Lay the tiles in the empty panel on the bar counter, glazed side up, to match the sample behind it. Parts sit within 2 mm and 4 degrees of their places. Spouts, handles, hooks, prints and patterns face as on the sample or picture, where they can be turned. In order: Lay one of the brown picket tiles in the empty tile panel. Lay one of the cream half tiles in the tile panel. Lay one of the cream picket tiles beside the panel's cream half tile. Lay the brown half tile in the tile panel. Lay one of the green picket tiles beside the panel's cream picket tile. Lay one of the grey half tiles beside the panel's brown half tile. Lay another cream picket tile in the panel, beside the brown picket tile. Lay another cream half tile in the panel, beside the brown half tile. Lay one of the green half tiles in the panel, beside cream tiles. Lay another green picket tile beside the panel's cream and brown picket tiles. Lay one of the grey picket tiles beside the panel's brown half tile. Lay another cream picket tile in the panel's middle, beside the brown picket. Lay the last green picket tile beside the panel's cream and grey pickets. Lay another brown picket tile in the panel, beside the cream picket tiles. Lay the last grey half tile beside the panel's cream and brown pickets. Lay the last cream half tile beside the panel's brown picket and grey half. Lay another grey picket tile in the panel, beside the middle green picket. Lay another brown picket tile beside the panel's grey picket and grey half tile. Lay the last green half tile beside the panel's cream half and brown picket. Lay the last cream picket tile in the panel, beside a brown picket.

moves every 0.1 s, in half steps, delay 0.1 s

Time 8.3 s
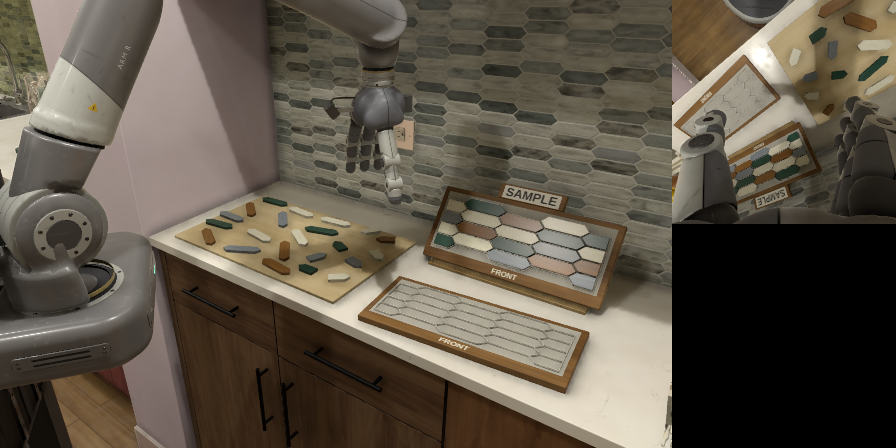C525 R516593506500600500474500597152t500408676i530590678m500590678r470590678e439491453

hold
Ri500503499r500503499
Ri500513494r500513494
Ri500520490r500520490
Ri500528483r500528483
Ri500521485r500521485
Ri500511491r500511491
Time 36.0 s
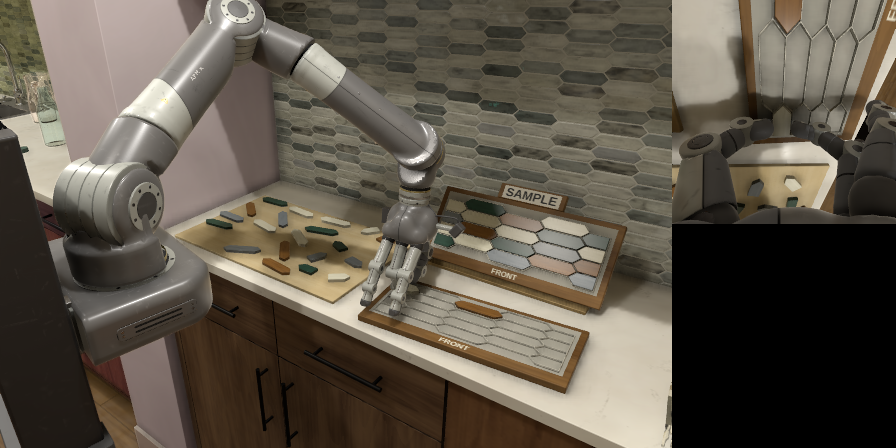C525 R529646492493599490444488418022t500474658i530611668m500519661r470611667e452524511

R475476563i500510492m500506499r500509493
R462482588503498499500i500507494r500507495
R454488604i500505496
R451494612r500503498
R451500616503500499500r500501499
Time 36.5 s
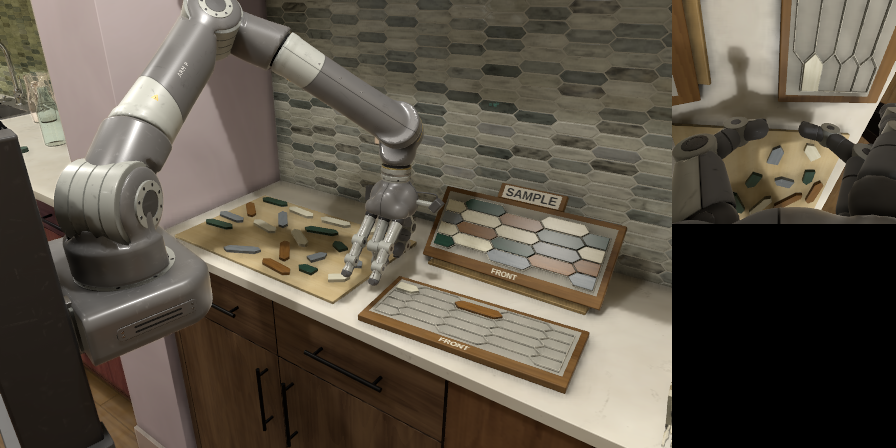C525 R521641511494599491445489417037t500468658i530623658m500529660r470624658e440522515

R451502616504498498500e446520526
R449500615r500501499
R449500615503500499500r500503497
R451500616504500498500
R451500616504498498500
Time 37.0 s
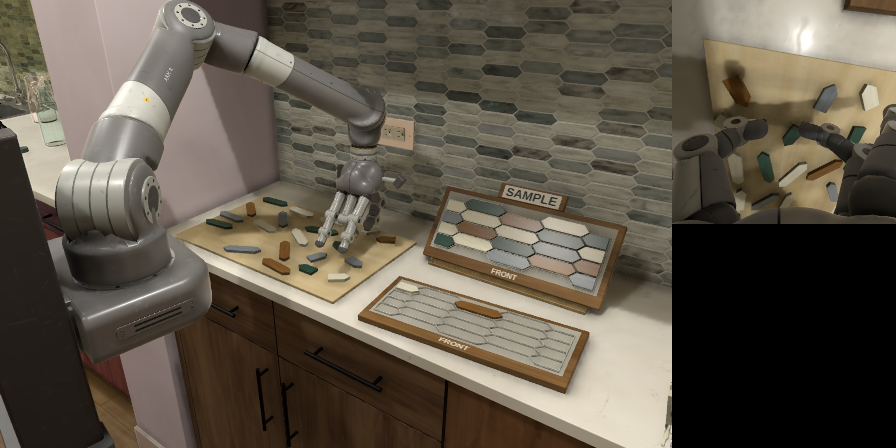C525 R507641544495600493445491417037t500468658i530624657m500529660r470623659e426528521

R450502613
R457512596503498499500
R466522579
R479522553504500501500
R489518531
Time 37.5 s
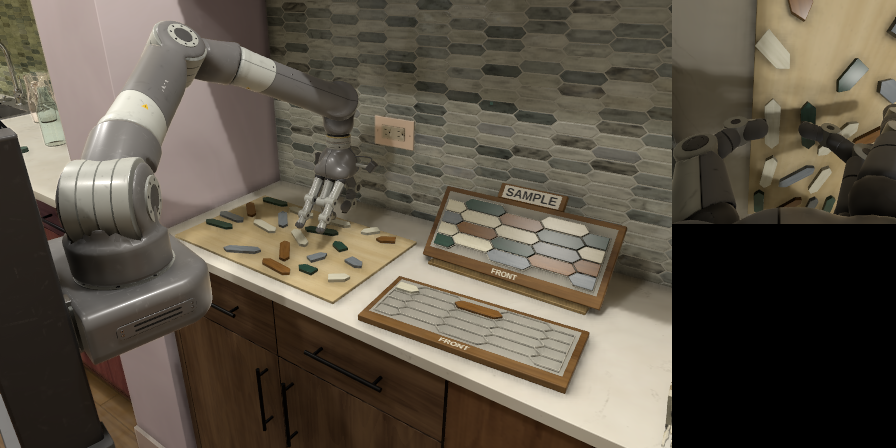C525 R494643572497600494446493416037t500468658i530624657m500529660r470623659e420538527

R497510512503500499500
R499504502
hold
hold
hold
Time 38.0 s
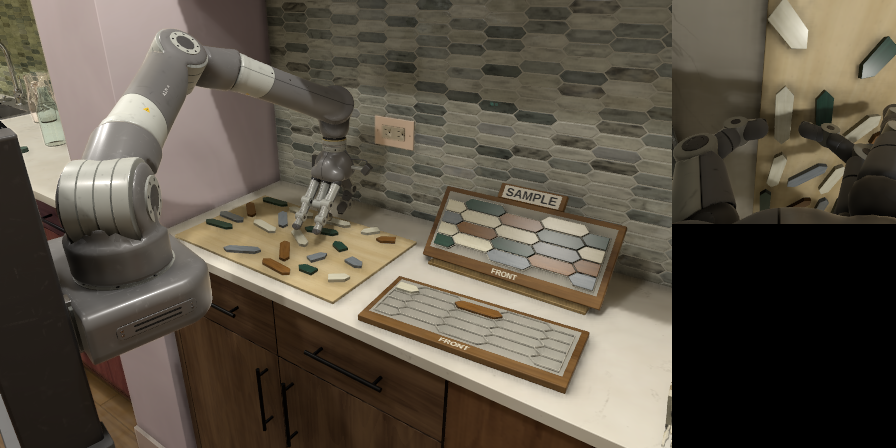C525 R493646577497600495446494416037t500468658i530624657m500529660r470623659e419540528

R499510497500502500500t500506500m500495500r500502498
R501520496501504498500
R501518498m500495500
R500510500500500500500t500503500m500495500
Rt500502500m500495500
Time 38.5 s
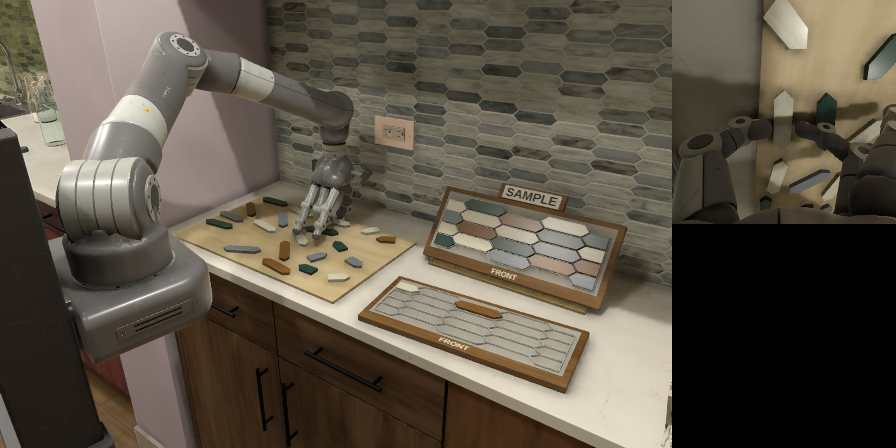C525 R493649576497600496444495417028t500473658i530624657m500524660r470622660e419541528

R501502498t500503500m500495500
Rt500504500m500495500
Rm500495500
Rt500504499m500495500
Rt500500499m500499500
Rt500501499i500496503m500497498r500501499
